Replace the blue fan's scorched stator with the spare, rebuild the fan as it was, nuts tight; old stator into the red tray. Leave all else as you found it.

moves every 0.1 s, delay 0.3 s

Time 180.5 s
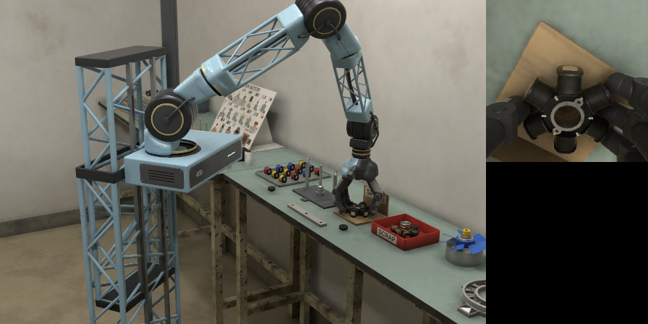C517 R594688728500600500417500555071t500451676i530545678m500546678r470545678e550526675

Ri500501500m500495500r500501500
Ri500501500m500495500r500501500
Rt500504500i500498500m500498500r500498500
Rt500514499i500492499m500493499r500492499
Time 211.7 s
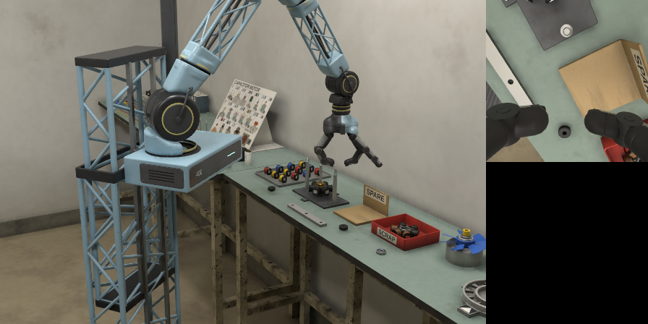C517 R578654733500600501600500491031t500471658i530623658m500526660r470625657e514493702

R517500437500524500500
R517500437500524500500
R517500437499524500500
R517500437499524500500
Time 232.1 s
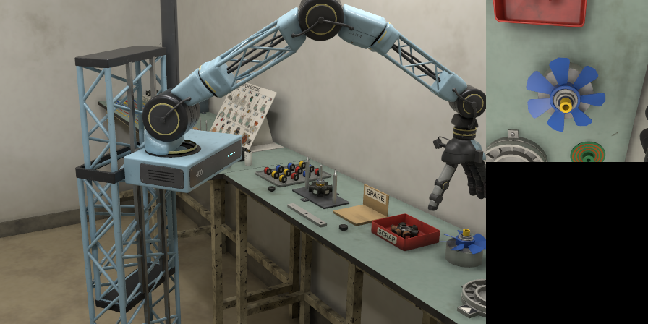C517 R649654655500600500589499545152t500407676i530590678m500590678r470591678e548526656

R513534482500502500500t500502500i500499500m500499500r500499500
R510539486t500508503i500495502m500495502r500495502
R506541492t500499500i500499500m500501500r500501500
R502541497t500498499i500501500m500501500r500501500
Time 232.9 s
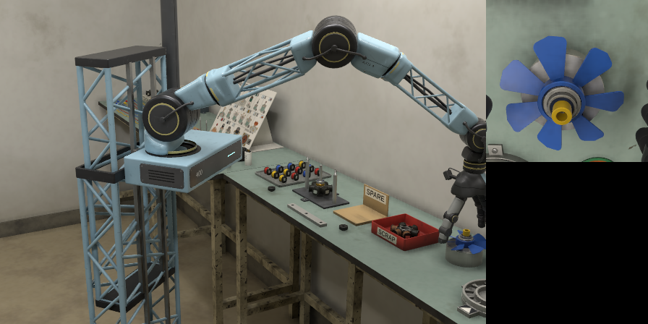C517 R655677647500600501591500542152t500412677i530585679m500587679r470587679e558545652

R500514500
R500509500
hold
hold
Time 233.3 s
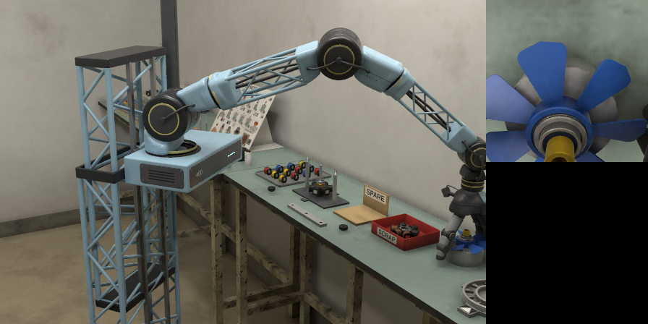C517 R655689647500600500591500542152t500410676i530587678m500587678r470587678e561552652

hold
R500500500500501500500t500501500i500499500m500499500r500498500
Rt500505500i500496500m500496500r500495500
hold
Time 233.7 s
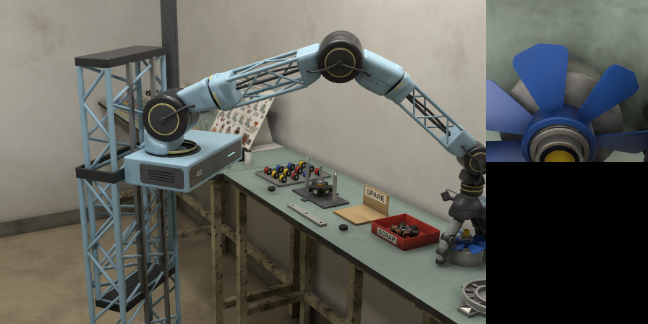C517 R655691647500600500591500542152t500410676i530587678m500587678r470587678e562553652

Ri500496500m500496500r500496500
Rt500503500i500496500m500496500r500496500
Rt500503500r500496500
Ri500497499m500497499r500496499
Rt500503499i500497499m500497499r500496499
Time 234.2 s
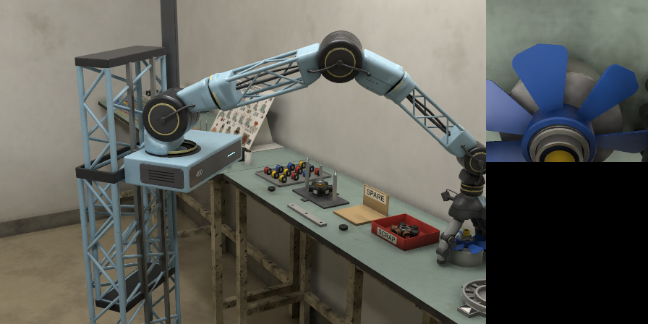C517 R655691647500600500591500541143t500416676i530582679m500582679r470581678e562553652

Ri500496500m500496500r500496500
Rt500503499i500495500m500495500r500494500
Rt500503500i500495500m500495500r500494500
Rt500504500i500495500m500495500r500495500
Rt500504500i500495500m500495500r500494500
Rt500504500i500495500m500495500r500494500
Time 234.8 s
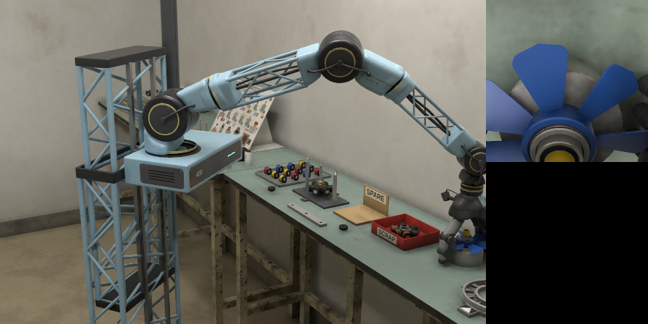C517 R655691647500600500591500541131t500420676i530575678m500575678r470573678e562553652

Rt500504500i500495500m500495500r500494500
Rt500504500i500495500m500499500r500494500
Rt500500499i500495500m500501500r500494500
Rt500499500i500495500r500494500
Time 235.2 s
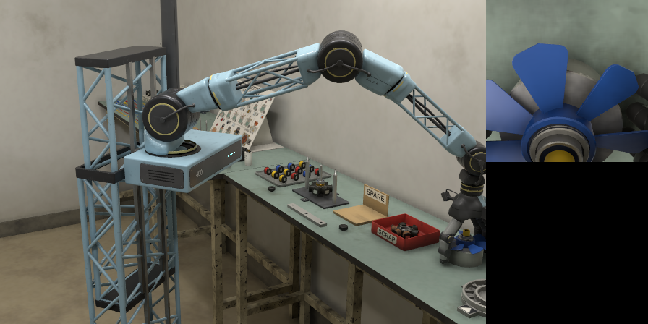C517 R655691647500600500591500541121t500425676i530569678m500569678r470566678e562553652

Ri500495500r500494500
Ri500495500r500494500
Ri500495500r500494500
Ri500495500r500494500
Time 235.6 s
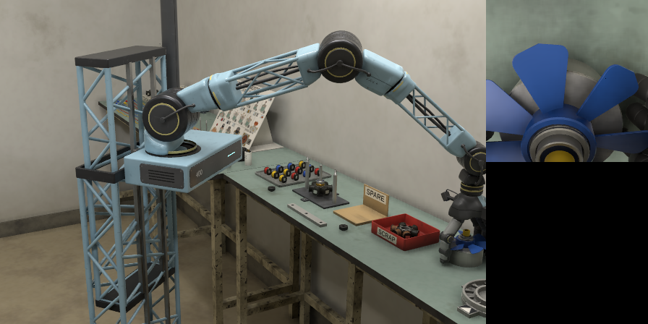C517 R655691647500600500591500541121t500425676i530563678m500570678r470559678e562553652

Ri500495500r500495500
Ri500495500r500495500
Ri500495500r500495500
Ri500495500r500495500
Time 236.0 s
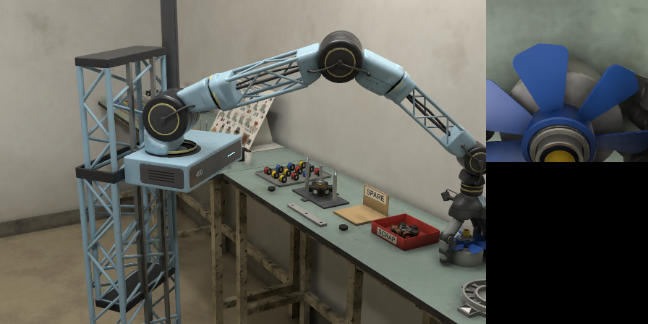C517 R655691647500600500591500541122t500424676i530558678m500570678r470552678e562553652

Ri500495500r500495500
Ri500495500r500495500
Ri500495500r500500501
Ri500495500r500501500
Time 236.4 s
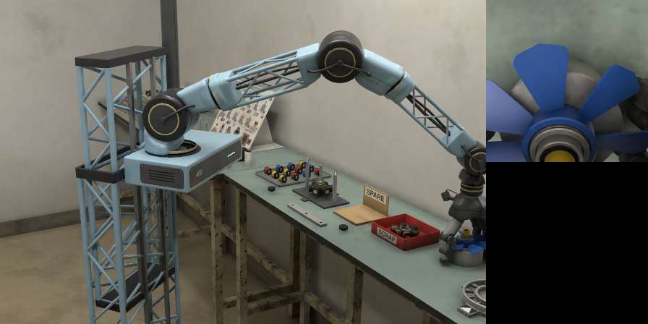C517 R655691647500600500591500541123t500424676i530552678m500570678r470547678e562553652

Ri500495500
Ri500495500
Ri500495500
Rt500509500i500499500m500499500
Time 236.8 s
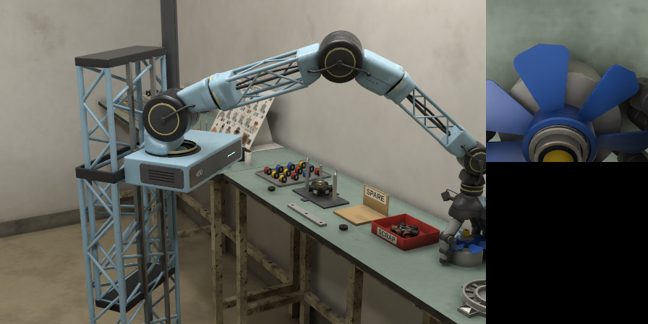C517 R655691647500600500591500541123t500424676i530546678m500570678r470546678e562553652

Rt500520501i500496500m500494501r500495500
Rt500527500i500492499m500490501r500491499
Rt500529499i500489498m500487501r500488498
Ri500488498m500487501
R500498500t500525499i500484498m500486501r500485498
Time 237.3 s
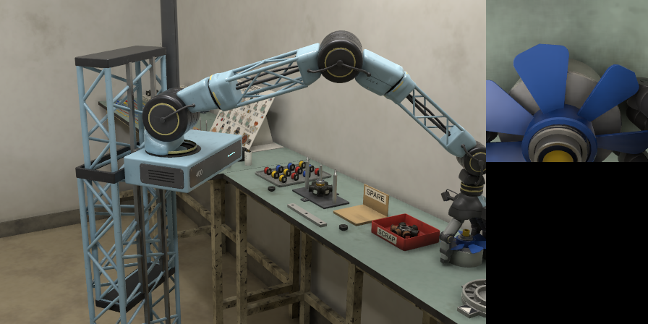C517 R655691647500600500591500541116t500430676i530544678m500570678r470546678e562553652

R500488500
R500477500
R500464500
R499457500
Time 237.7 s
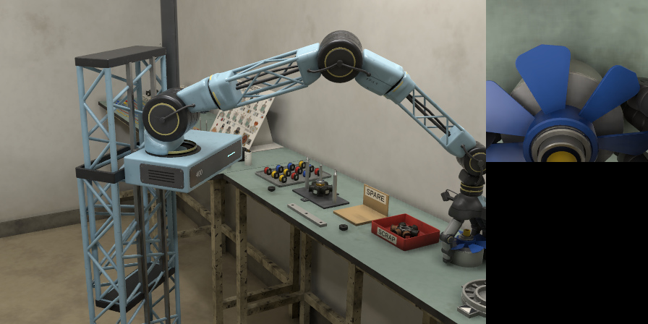C517 R655691647500600500591499541107t500436676i530544678m500566677r470545678e561553651

R500452500
R499453500
R500454500
R499456501
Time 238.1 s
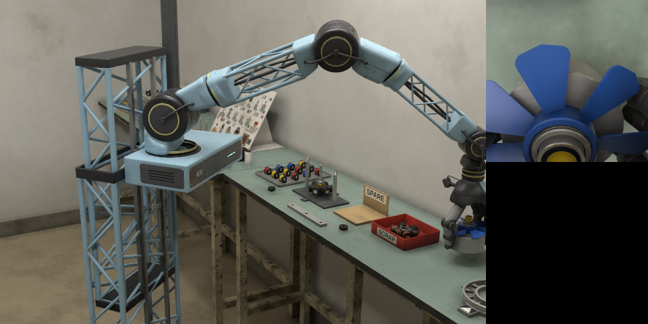C517 R655678647501600500591499541106t500436676i530544678m500566677r470545678e558545652

R496462505
R491472512500499501500
R484485524500498500500
R477494535500498500500
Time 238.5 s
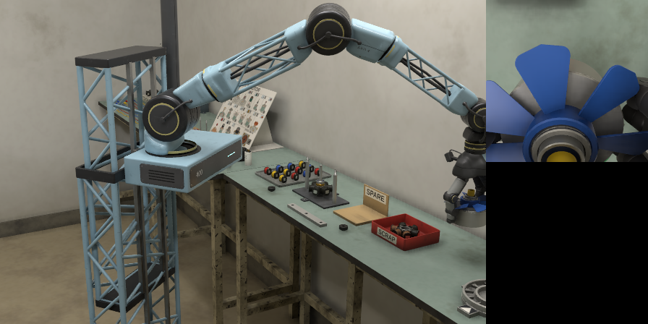C517 R655659647501600500591499541106t500436676i530544678m500566677r470545678e553534653

R471497542500498500500
R470498544500497501500
R469499544500497501500
R469499544500497501500
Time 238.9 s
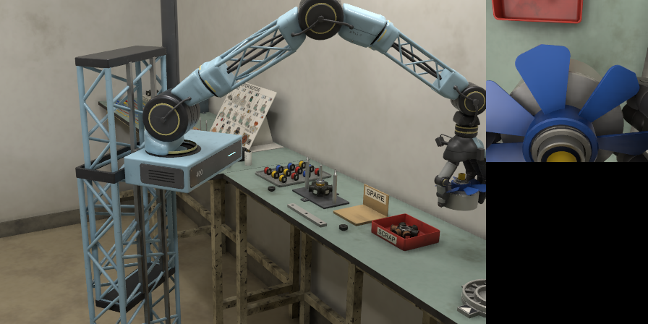C517 R649652656501600500590499543106t500436676i530544678m500566677r470545678e548525657

R469498544
R469498544500498500500
R469499544500497500500
R469499544500497501500
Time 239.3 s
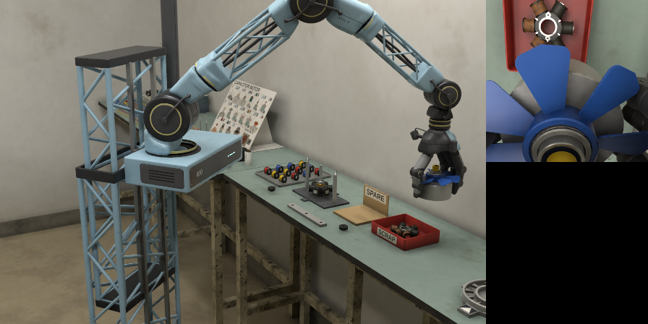C517 R636652675500600500588500547106t500436676i530544678m500566677r470545678e541515666

R469498544500497501500
R469499544500497501500
R469498544501498500500
R469499544501498500500
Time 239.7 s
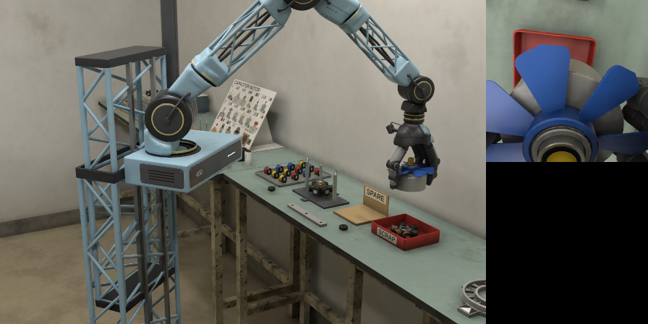C517 R623651694501600500587499550106t500436676i530544678m500566677r470545678e536508675

R469498544500497500500
R469499545500497501500
R469499545500497501500
R469499544
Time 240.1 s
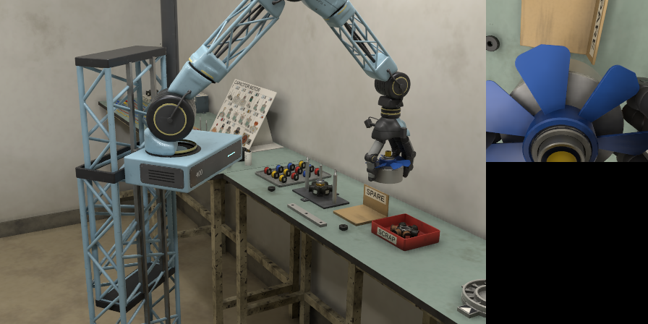C517 R610651713501600500585499553106t500436676i530544678m500566677r470545678e530503684

R469498544501498500500
R468498544501497500500
R469498544500497500500
R469499544500497501500
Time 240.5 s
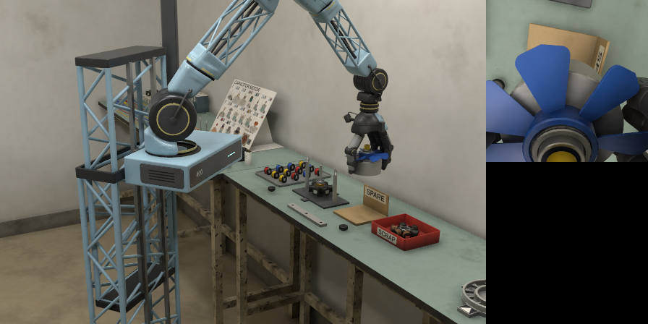C517 R597651732500600500583500556106t500436676i530544678m500566677r470545678e525500693

R469499544500497501500
R469499543500497500500
R470499543501497500500
R472501540
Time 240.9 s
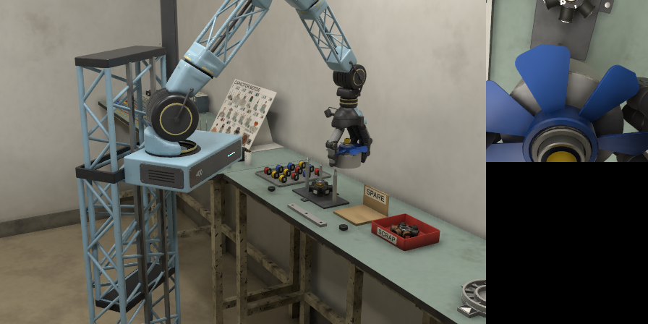C517 R584651751500600500580500560106t500436676i530544678m500566677r470545678e520498703

R479510529500499501500
R486518519500499500500
R494522509
R498519502
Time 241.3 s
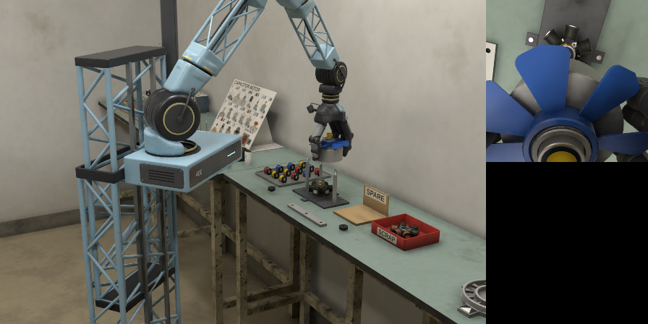C517 R572652769500600500578500562106t500436676i530544678m500566677r470545678e516498712

R499511499
hold
hold
hold
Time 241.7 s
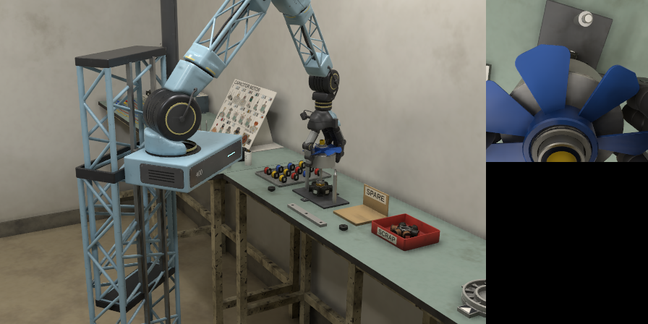C517 R568660775500600500578500563106t500436676i530544678m500566677r470545678e519502718

hold
hold
R499507500
R498516501
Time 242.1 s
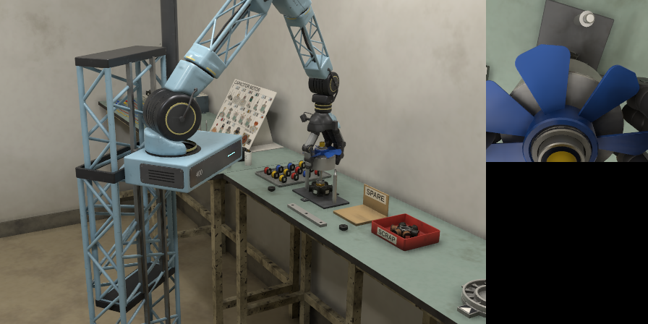C517 R568661775500600500578500563106t500436676i530544678m500566677r470545678e519503719

R498520501
R499518501
R499515499
R499512500
R499511500
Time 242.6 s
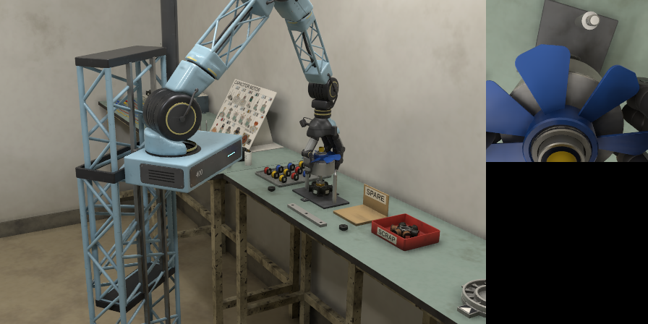C517 R568667775500600500578500563106t500436676i530544678m500566677r470545678e522506721

R499512500
R499512500
R499511500
R499511500
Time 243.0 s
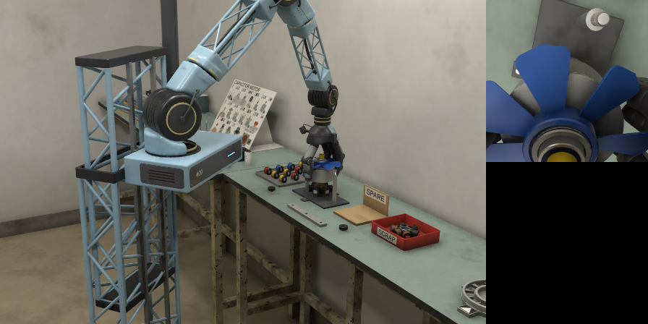C517 R568673775500600500578500563106t500436676i530544678m500566677r470545678e525509723

R499512500
R499512500
R499512500
R499512500
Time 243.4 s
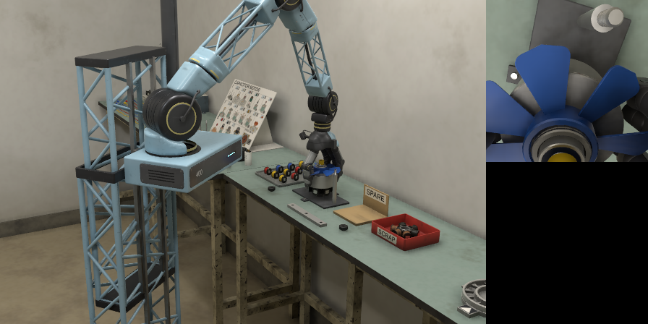C517 R568679775500600500578500563106t500436676i530544678m500566677r470545678e527513726

R499511500
R499506500
R498502500
hold
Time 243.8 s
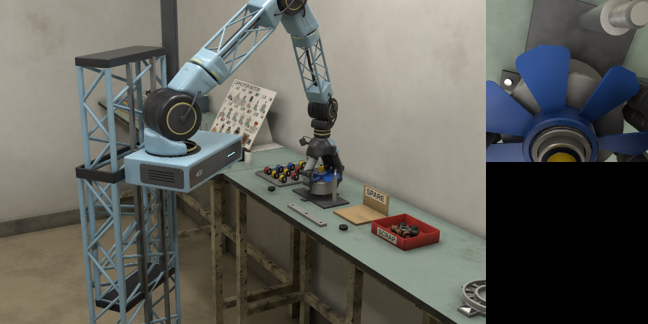C517 R568684775500600500578500563106t500436676i530544678m500566677r470545678e529516728

hold
R500499500
hold
hold
hold
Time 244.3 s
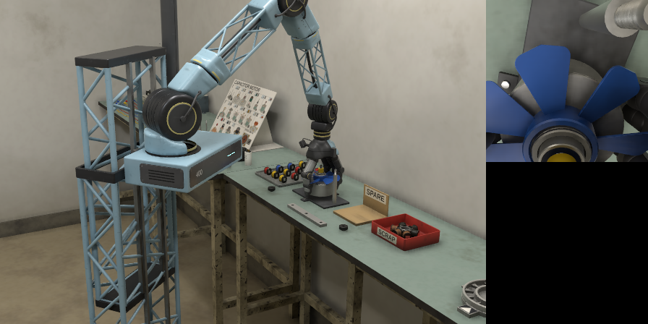C517 R568686775500600500578499563106t500436675i530544678m500565677r470545678e530517729

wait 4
Rt500518500i500489498m500492502r500489499
Rt500505501i500497500m500498501r500497500
Rt500499500i500501500m500500501r500501500
Rm500499500
Ri500501500m500499500r500501500
Rt500500501i500501500m500500499r500501500
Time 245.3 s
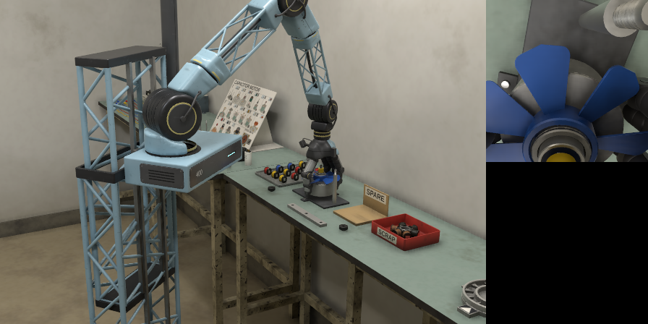C517 R568686775500600500578499563108t500435675i530544678m500567677r470545678e529517728

Rt500498500i500504500m500502500r500503500
Rt500495500i500510500m500506500r500510500
Rt500492500i500516500m500509501r500517500
Rt500487500i500519500m500511501r500520500
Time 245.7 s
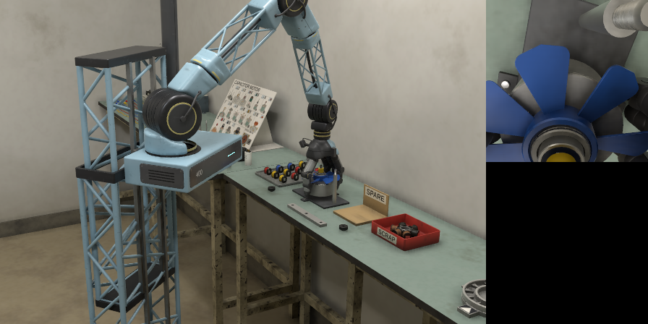C517 R568685775500600500578499563112t500433675i530546678m500568677r470547678e529517729

Rt500485499i500519500m500510501r500518500
Rt500485498i500516499m500508500r500514499
Rt500486498i500514499m500508500r500512499
Rt500492500i500511499m500507500r500510499
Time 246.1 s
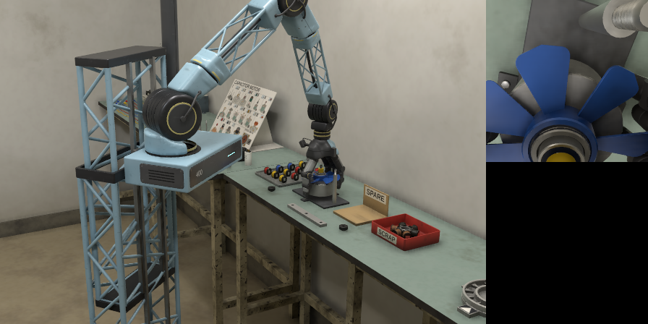C517 R568685775500600500578500563128t500426676i530560679m500578678r470562679e529517729

Rt500498501i500507500r500507500
Rt500503501m500501500
Rt500505501m500498500
Rm500497500
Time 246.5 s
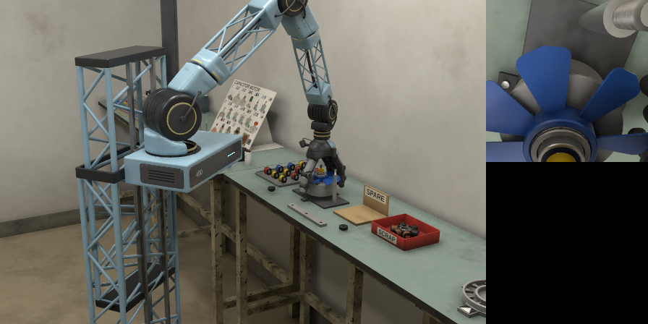C517 R568685775500600500578500563152t500410674i530579678m500589678r470579678e529517729

R500498500m500497500
R499492500t500501500m500498500
R499484500m500498500
R499472499m500498500
R499463499m500497500
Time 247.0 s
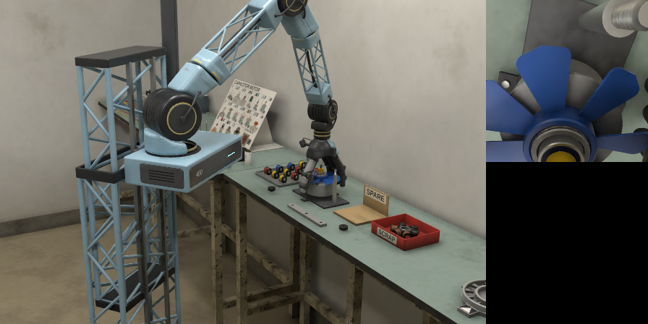C517 R568685775500600500578500563149t500414676i530582678m500587678r470582678e529517728

R499458500500502500500m500497500
R498457502500506501500
R496458504500511501500
R495462504500514500500
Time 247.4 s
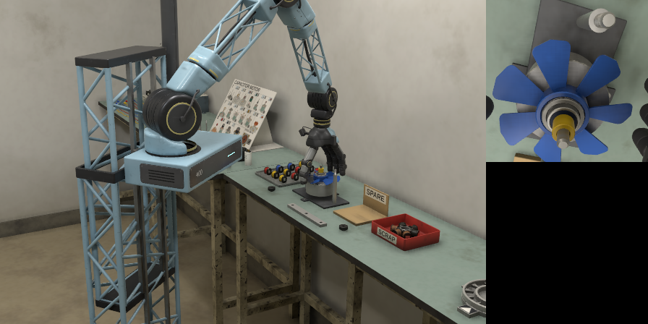C517 R568672775501600500578499563145t500415676i530582678m500584678r470582678e525510724

R496471504499512500500
R498481503499508501500
R499491501500504501500
R499497500
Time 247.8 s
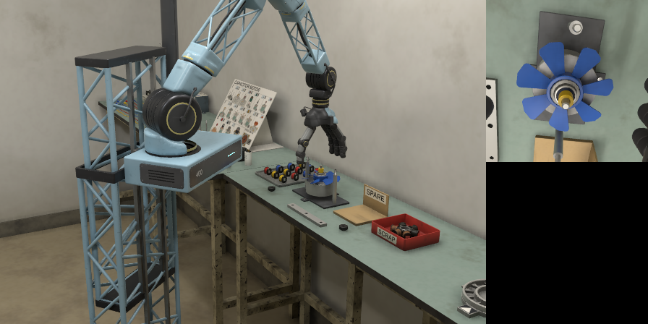C517 R566655776501600501587499549144t500415676i530582678m500582678r470582678e515500719

hold
hold
Ri500501500r500501500
Rt500499501i500508498m500502500r500508498
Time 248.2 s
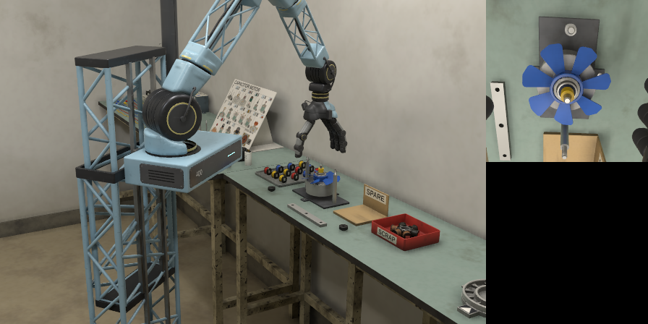C517 R566652777500600500590500545144t500415676i530582678m500582678r470582678e512498719

Rt500496501i500518494m500504500r500518494
Rt500494500i500531487m500507500r500531486
Rt500494500i500531484m500506500r500532483
Ri500523485r500524485
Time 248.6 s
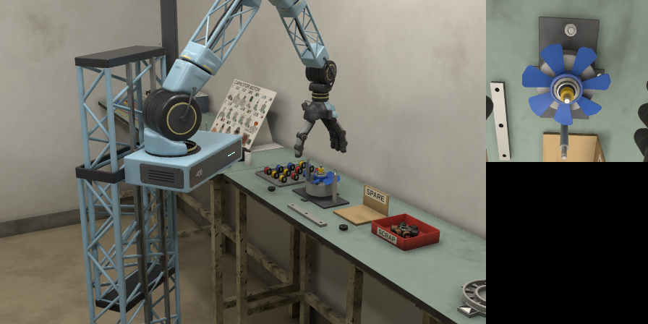C517 R566652777500600500589500545146t500414676i530587677m500583678r470587677e512498719

Ri500513490
Rr500506495
hold
R500500499500499500500t500502500m500498500
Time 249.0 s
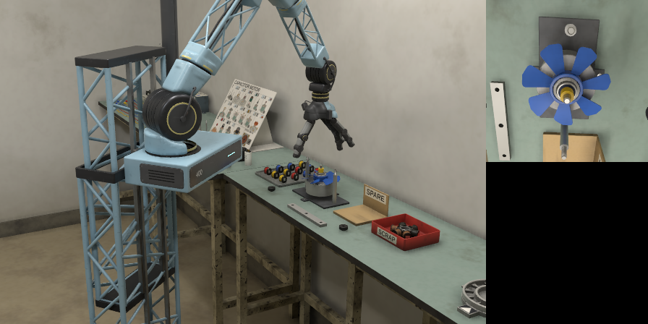C517 R566652777500600500589500545152t500408676i530620661m500591678r470621660e512498719

R499500498500496500500t500506500m500494500
R499500496500493500500t500509500m500491500
R498500494500490500500t500510500m500490500
R498500492500486500500t500510500m500490500
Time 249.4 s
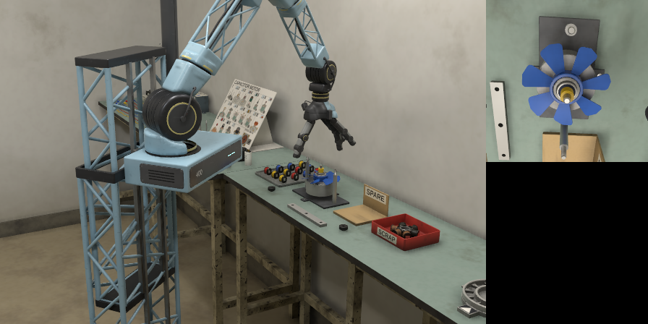C517 R566652777500600500589500546152t500409676i530625657m500589678r470625657e512498719

R497500490500482500500t500509500m500490500
R497500489500479500500t500507499m500489499
R496500487500477500500t500506499m500489499
R496500486500475500500t500506499m500489500
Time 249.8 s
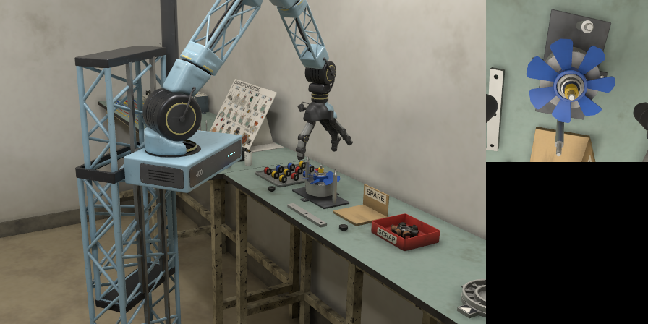C517 R565652774500600500579500561133t500420677i530625657m500576678r470625657e513497716

R496500485500473500500t500507499m500489500
R496501485500473500500t500508500m500489501
R496501485500474500500t500509500m500489500
R495501485500474500500t500509500m500488500
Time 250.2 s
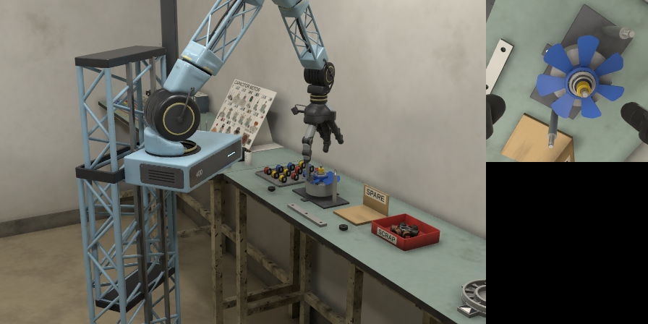C517 R563652769500600500553500585112t500428676i530625657m500563678r470625657e514496710

R496500485500473500500t500509500m500488495
R495500485499473500500t500509500m500488490
R496500485499473500500t500509500m500489485
R496501486500473500500t500509500m500490486
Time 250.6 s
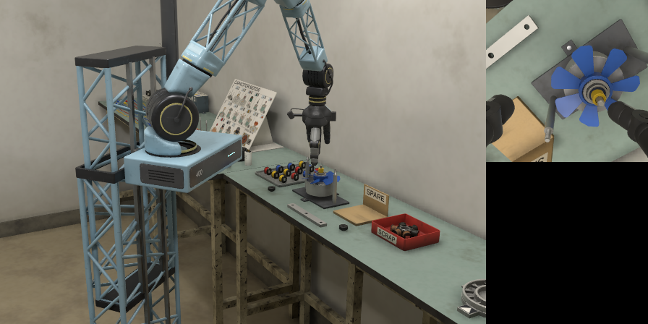C517 R561653763500600501516499599089t500437676i530625657m500549678r470625657e516495703

R496501485500473500500t500509498m500490491
R496500485500474500500t500510494m500491497
R495500485500474500500t500511488m500497499
R495500486500473500500t500512485m500496500
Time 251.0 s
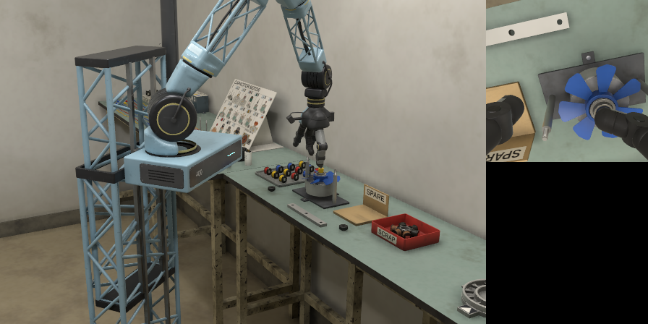C517 R559653756500600500475500597064t500447676i530625657m500534662r470625657e518495695

R495501485500473500500t500511487m500498500
R496501485499473500500t500510492
R496501485499473500500t500508497
R496501486500473500500t500497504m500497499r500499501
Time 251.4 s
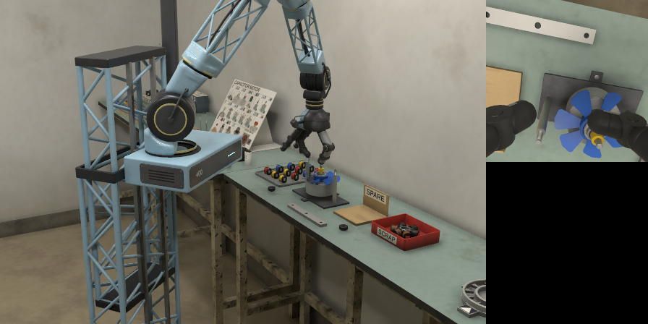C517 R557653750500600501439500579043t500461663i530625657m500528660r470625657e519494688

R496500486500474500500t500499503i500497503m500490496r500495504
R495500485500474500500t500496500i500499500m500501500r500500501
R495501485500473500500t500502498i500500499m500503501r500501499
R496501485500473500500t500504498i500502498m500505502
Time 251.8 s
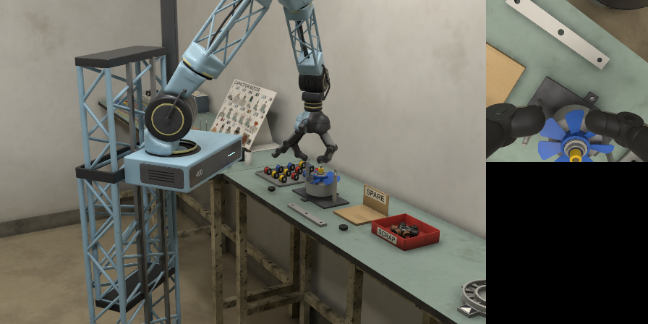C517 R556653744500600500413500549035t500467659i530625657m500525660r470624657e520495680

R496500485499473500500t500505499
R496500486499474500500
R496501487500476500500
R496501487500478500500
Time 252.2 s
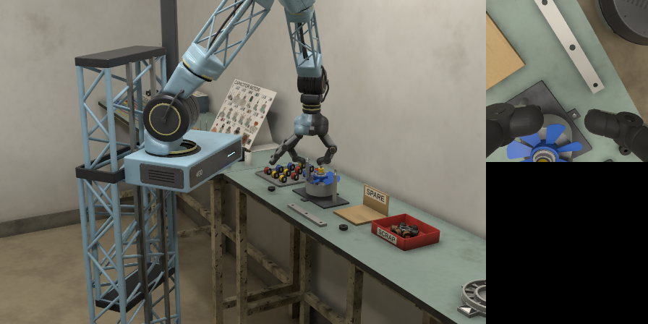C517 R554654738500600500401500510035t500468658i530625657m500526660r470624657e521495672

R496502489500481500500
R497504492500484500500
R498508493500487500500
R499511494500490500500
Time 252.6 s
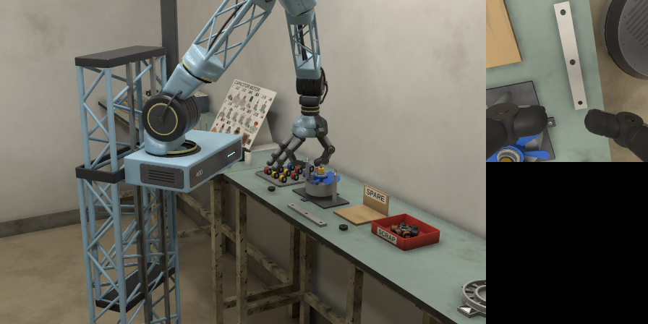C517 R552654732500600500403500475032t500471658i530625657m500526660r470624657e521497664

R499514496500493500500
R499518498499496500500
R499523499499498500500
R499525500
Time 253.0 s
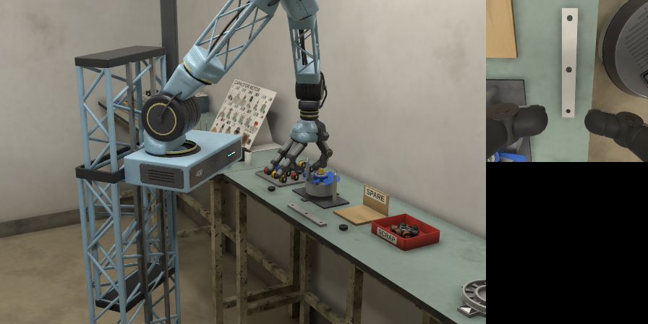C517 R551658730500600500409500458032t500471658i530625657m500526660r470624657e523499660

R500524500
R500522500
R500518500
R500515499
